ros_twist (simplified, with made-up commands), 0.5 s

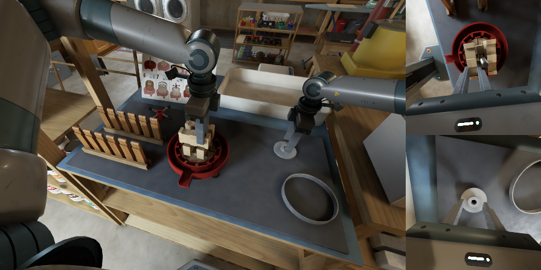R 670 -177 59, 0 0 -100, -100 1 0, 59. L 490 132 186, 1 0 -100, 100 -1 1, 25. Base. Head 17 46. Camera 133 23 583, 66 20 -72, 29 -96 0

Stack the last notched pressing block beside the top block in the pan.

right_twist: {linear: {x: 0.000, y: 0.000, z: 0.000}, angular: {x: 0.00, y: 0.00, z: 0.00}}
right_gripper: {position: 0.059}
left_twist: {linear: {x: 0.010, y: 0.001, z: -0.017}, angular: {x: 0.00, y: 0.00, z: -0.02}}
left_gripper: {position: 0.001}
cmd_vel: {linear: {x: 0.000, y: 0.000}, angular: {z: 0.000}}
head: {pan: 0.00, tilt: 0.00}
